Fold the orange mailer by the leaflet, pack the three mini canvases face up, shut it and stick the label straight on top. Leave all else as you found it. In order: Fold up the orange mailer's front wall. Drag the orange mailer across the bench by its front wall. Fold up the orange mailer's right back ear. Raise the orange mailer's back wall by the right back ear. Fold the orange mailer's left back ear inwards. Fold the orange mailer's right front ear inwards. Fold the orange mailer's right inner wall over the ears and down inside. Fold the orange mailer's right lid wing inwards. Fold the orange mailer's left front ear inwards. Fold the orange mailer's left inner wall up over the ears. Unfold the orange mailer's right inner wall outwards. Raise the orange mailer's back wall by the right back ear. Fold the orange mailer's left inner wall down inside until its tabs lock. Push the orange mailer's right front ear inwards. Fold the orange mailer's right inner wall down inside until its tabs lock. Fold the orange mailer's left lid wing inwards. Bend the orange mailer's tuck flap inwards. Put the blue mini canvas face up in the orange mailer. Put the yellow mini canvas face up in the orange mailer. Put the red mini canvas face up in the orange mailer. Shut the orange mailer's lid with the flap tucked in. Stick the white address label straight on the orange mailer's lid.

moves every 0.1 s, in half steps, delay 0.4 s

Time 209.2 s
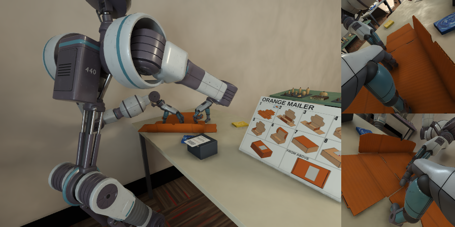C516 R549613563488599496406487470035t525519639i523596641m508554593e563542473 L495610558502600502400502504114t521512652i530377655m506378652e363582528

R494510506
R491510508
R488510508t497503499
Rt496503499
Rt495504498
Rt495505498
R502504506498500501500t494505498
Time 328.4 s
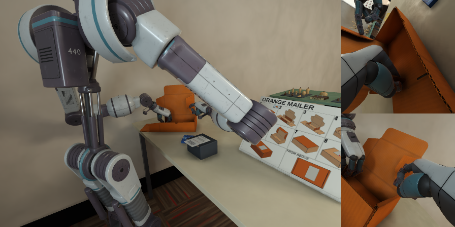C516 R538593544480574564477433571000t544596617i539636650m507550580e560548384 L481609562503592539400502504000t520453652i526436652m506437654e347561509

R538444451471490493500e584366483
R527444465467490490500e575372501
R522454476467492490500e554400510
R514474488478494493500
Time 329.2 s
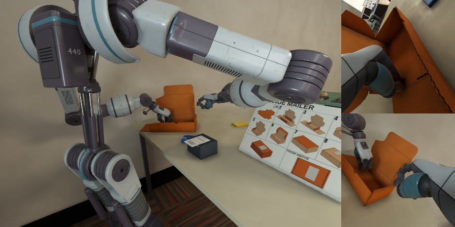C516 R552578518484590540467457584000t544596617i540636649m507550580e580514367 L481609562503592539400502504000t520453652i526436652m506437654e347561509

R502504506
R502504506
Rt500492510i499499501m500499505
Rt496465529i495497502m500501527
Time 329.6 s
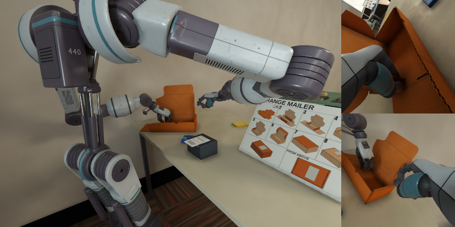C516 R552577517484591539466458584000t544596617i540636649m507550580e582511367 L481609562503592539400501504000t520453652i526436652m506437654e347561509

Rt489432538i492494504m499532563
Rt484413527i492493504m499572566
Rt482423508i495496502
Rt487452497m499545512
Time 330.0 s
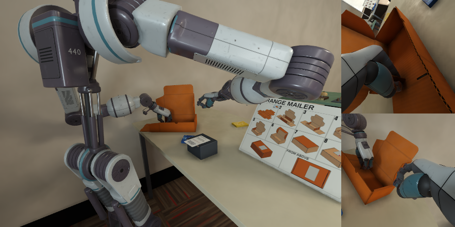C516 R552577517484591538466458584000t544592622i539636650m507549583e582511367 L481609562503592539400501504000t520453652i526436652m506437654e347561509

Rt492478495m500522500
Rm500513500
Rt499497499
hold
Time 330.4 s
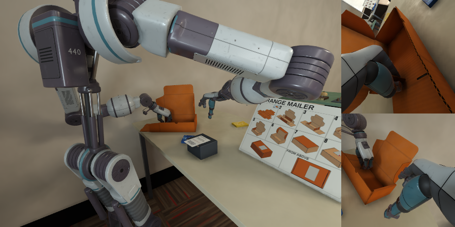C516 R552577517484591539466458584102t526500656i530630654m506614655e582511367 L481609562503592539400501504000t520453652i526436652m506437654e347561509

R499504506t500506502i500498501m500499500
R484504515493492497500t500510501i500495501m500495499
R467502526488486493500t500512501i500492501m500491500
R449500538486482490500t500511500i500491500m500490500
R438502543485482488500t500510500i500490500m500489500
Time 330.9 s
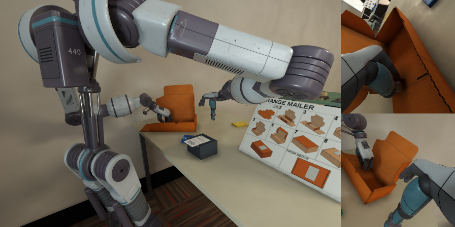C516 R552577517484591539466458584119t521487652i530630653m506630655e582511367 L481609562503592539400501504000t520453652i526436652m506437654e347561509

R430500546485480488500t500511500i500490500m500489500
R430500546486480490500t500505500i500490500m500489500
R430502546485482491500t500505500i500495500m500495500e497516586
R434504548485482491500i500495500m500495500
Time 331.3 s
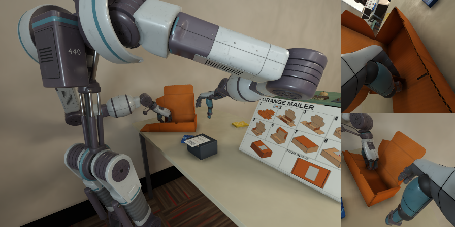C516 R546577521485594532457465583102t522499653i530621655m506622655e582513374 L481609562503592539400501504000t520454652i526436652m506437654e347561509

R437512553486482490500i500498500m500499500
R444526556486482490500t500510500i500493500m500496500
R456538560483482489500t500501500i500498500
R467548560483480489500t500505500i500495500m500497500
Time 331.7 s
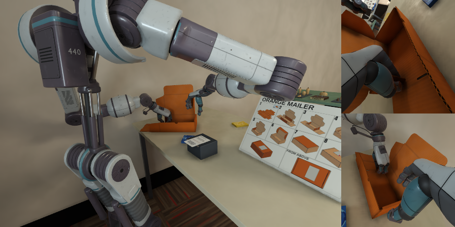C516 R531577529489597520444477579081t522508653i530609655m506609655e582517391 L481609562503592539400501504000t520453652i526436652m506437654e347561509

R477562553486480490500t500496500i500501500m500499500
R484572541487484492500
R493578526491490494500t500496500e473518546
R498578516
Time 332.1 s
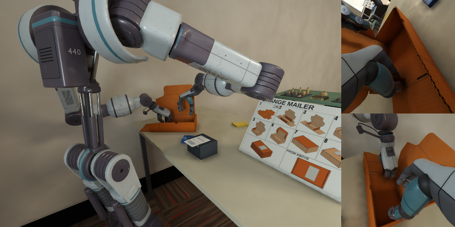C516 R519581539494599509432490573070t522515654i530604655m506606655e578522411 L481609562503592539400501504000t520453652i526436652m506437654e347561509

R503572508
R502564503
R502550503
R501536504
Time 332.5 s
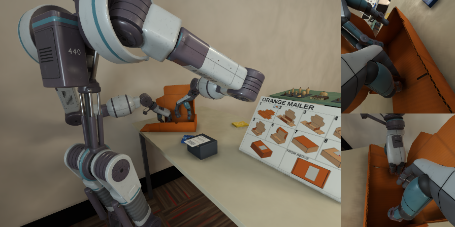C516 R515595546500600499424500565073t522512654i530605655m506605655e571526427 L481609562503592539400501504000t520453652i526436652m506437654e347561509

R501520504
hold
hold
R502506503
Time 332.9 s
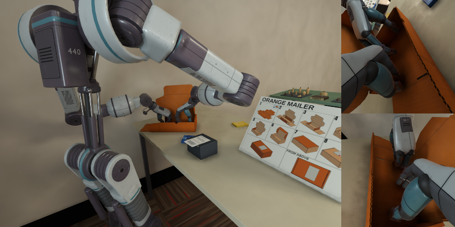C516 R516607547500600499424500565074t521511654i530605655m506605655e568531428 L481609562503592539400501504000t520453652i526436652m506437654e347561509

R502512503
R501516504
R501518504
R502518503
Rm499501500
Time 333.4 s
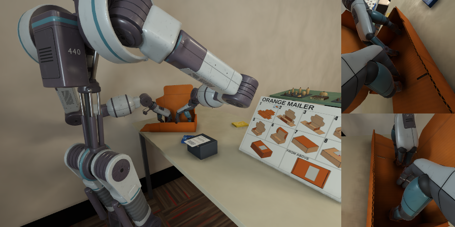C516 R516609547500600500424500565074t521511654i530605655m506605655e567532428 L481609562503592539400501504000t520453652i526436652m506437654e347561509

Rm499502500
Ri500501500
hold
R507504510502500499500 L502506506498500501500t503478492i503513494m500507496
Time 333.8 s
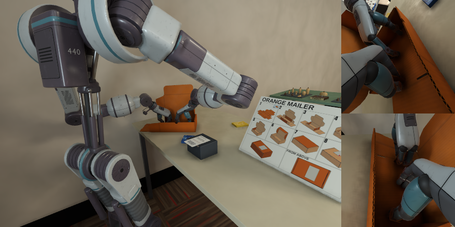C516 R516610547500600500424500565074t522510653i530605655m506604654e566532428 L481609562503592539400502504000t520453652i526436652m506437654e347561509

R508500512t500501500m500502501 L500514507t501493498i501504499m500503499
R508502512 L498524508499500503500t500501500i499500500m500501500
R503506505502500499500 Li499499500m500499500
R500512500m500499500 L494522502t500500499
R500516500 L495518503t500499499i500498500m500498499
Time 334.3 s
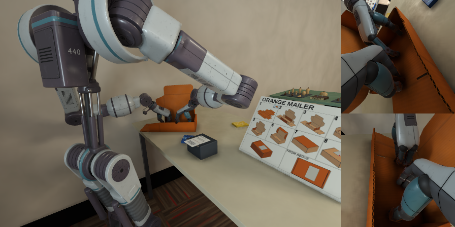C516 R516610547501600500424500565075t522510653i530605655m506606654e566532428 L481609562503592538400501504000t520454652i527436653m506437654e347561509

R500518500 L497516502t500501500i499496501m501496500
R502522499m500498500 L497514502t501506500i500490501m501491500
R502526499 L497508502t501512501i501483502m500485501
R502530499t499502500 L497496499t501514501i504477502m499485501
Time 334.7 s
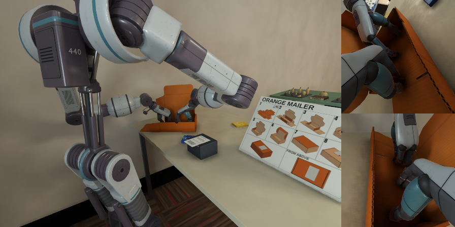C516 R517610549501600502424500565076t522510653i530606655m506607655e566532428 L481609563503592539400501504001t520457652i525435652m506436654e348561509

R503534498m500499500 L499480498i504475502m499488501
R502538496 L502462499t500504501i505487501m500493500
R502540496t499504500 L501448497t501500500i502500500
R502542496 L501444497t500498500i500506500
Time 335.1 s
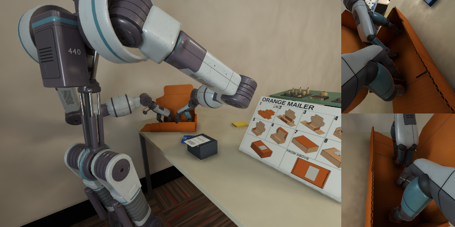C516 R516610549502600502424500565076t522509653i530605654m506605655e566532428 L481609563502592539400501504020t521465653i526426653m506424654e347561509

Rt499505500 L501444497i499506500
Rt499506500i499503501 L499444496497490499500t500499500
Rm500501500 L497444488496478501500
R504542495t499507501 L489450476491464501500
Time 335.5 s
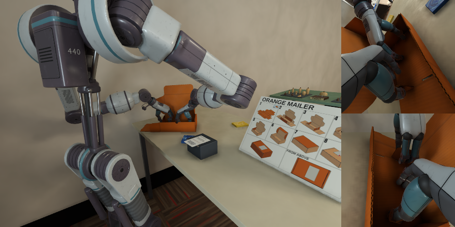C516 R516610549502600502424500565076t522508653i530604654m506605654e566533428 L480600562502592539400500504038t521471653i531410654m506415655e347559511

L481456464490456499500t500502500i500498500m500498500
Rt499507501i500503500 L472472457489450498500t500506500i500494500m500494500
Rt499507500i500503500 L465486451489448498500t500509500i500491500m500491500
R503542498 L464496449490448499500t500511500i500490500m500489500
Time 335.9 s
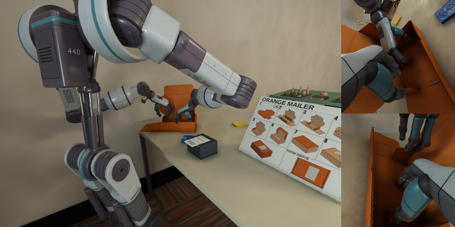C516 R516610549501600502424500565076t521508653i530604655m506605654e566533428 L479588559499593537400501494035t521470653i530414654m506414655e347559512

Rt499508500i500503500 L464500449492448498500t500511500i500489500m500489500
L465502451491448497500t500508500
L465502451491448497500
L467502453492448495500
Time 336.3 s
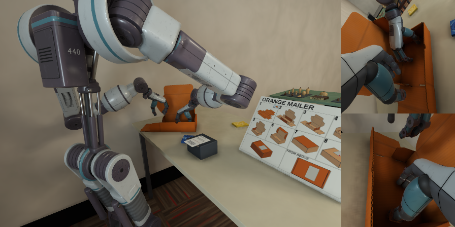C516 R516610549501600501424500565076t521509653i530605655m506606654e566533429 L472582548490596527408502460049t521476653i530407654m506407655e349566502

L468504451492450495500
Rt499509501m500499501 L468504451493450493500
L469504453493448493500
L470504455496448493500
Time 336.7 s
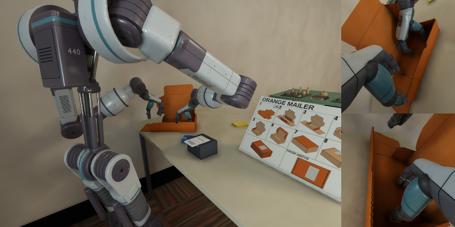C516 R516610549501600501424500565076t522509653i530605654m506606654e566533429 L464582537486598515429501430067t521485653i530398654m506398655e351574487

Rt498509500 L473508458496448493500
Ri500503501 L479522464496450493500
Rt499504499i500499500m500499500 L487538473497450492500
Rt500506500i500496500m500498500 L501546487499448491500
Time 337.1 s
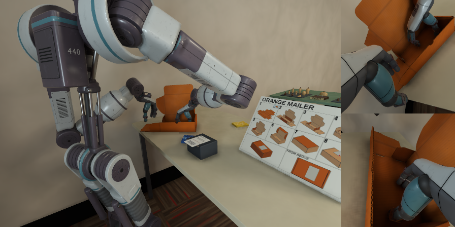C516 R516610549502600501424501565076t522510654i530605654m506606654e566533429 L457582526489599505459501409067t521486653i530398654m506398655e354580470

Rt500507500i500495500m500497500 L513546498499448491500e551510436
Rt500507500i500497500m500498500 L522540505500450493500
Rt500506500i500498500m500499500 L520532506501454494500
Rt500505500i500499500 L515518505502470496500
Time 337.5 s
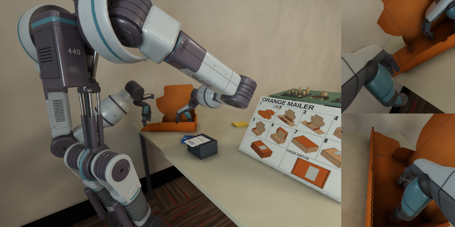C516 R516610549501600501424500565076t522509653i530605654m506606654e566533429 L453586518496600500494500400067t521486653i530398654m506398655e358583451

R504540495m499500500 L508508505502488499500
Rt499504500i499500500 L502504503500498500500
L502504503
R504542495i500500501m500501501 L505508504
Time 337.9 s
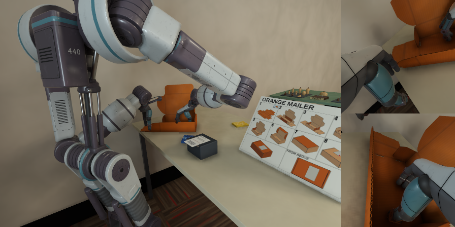C516 R516611549501600501424500565076t522508653i530604654m506604654e566533429 L456593518503600500528499404067t521486653i530398654m506398655e370585439

L508530509
Ri500501501 L511556517e488498500
L510570519e487498502
Rt499503501 L509566525e489500505
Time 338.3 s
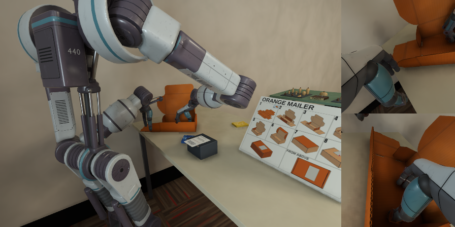C516 R516611549501600501424500565076t522507653i530604654m506604654e566533429 L456593518503600500530499405067t521486653i530398654m506398655e372585437

L504540538499508503500
L499512553499518506500
Rm500501500 L500496562501530504500e461494583
L503500563499536503500e445490588
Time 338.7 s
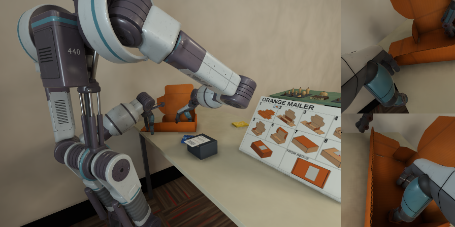C516 R516611549501600502424500565076t522508653i530604654m506604654e566533429 L458604521503600500530499405067t521486653i530398654m506398655e371585438

L511502560500540500500e452488579
L519504555499540498500e465488566
L528504546499540498500i500499500
Rt499504500 L535504539499536498500
